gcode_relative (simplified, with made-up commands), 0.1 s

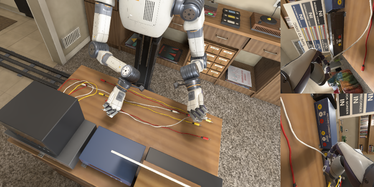R 550 11 875, 27 -57 -78, 91 41 1, 1, tips 17 34 106, 18 57 108, 7 45 62, -10 43 56, -22 42 51. L 456 451 974, 22 83 -51, -97 23 -3, 2, tips 19 -34 107, 18 -56 108, 6 -45 63, -10 -43 56, -22 -42 51. Camera 900 251 1572, -60 -15 -79, -36 93 10

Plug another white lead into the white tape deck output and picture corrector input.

T1 G91 G1 X-4.1 Y13.8 Z11.4 A-1.6 B-0.3 C3.8 S0.0
T1 M100 (thumb) 0.7 1.0 0.0
T1 M100 (index) 0.0 -1.0 -0.8
T2 G91 G1 X3.8 Y1.9 Z-0.1 A-1.2 B0.4 C-4.0 S0.0
T2 M100 (thumb) 0.5 -2.1 -1.0
T2 M100 (index) 0.5 0.9 -0.9
